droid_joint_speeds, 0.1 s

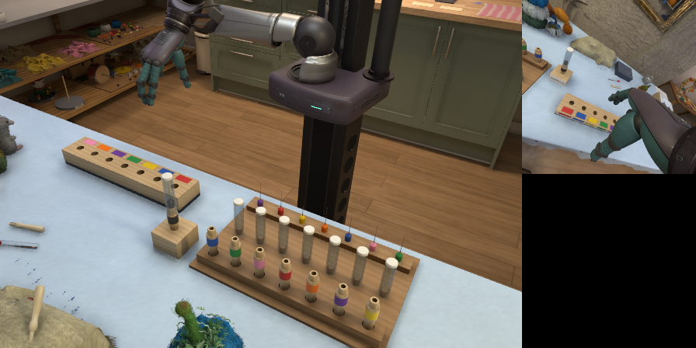R joints 76 88 120 114 -99 87 38, 492 -111 239, 0 0 -100, 100 0 0, 96, tips 15 -12 123, 23 104 125, 6 105 125, -10 40 66, -21 39 60. Torso joints 764. Base. Camera 1062 639 666, -63 -52 -58, -64 77 1

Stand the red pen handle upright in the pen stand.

[-0.41, -0.08, -0.09, -0.01, -0.12, 0.02, 0.32, 0.19, 0.000, 0.000, 0.000, 0.000, 0.000, 0.000, 0.000, 0.000, 0.000, 0.000, 0.000, 0.000, 0.000, 0.000, 0.000, 0.003, 0.000, 0.000, 0.00]
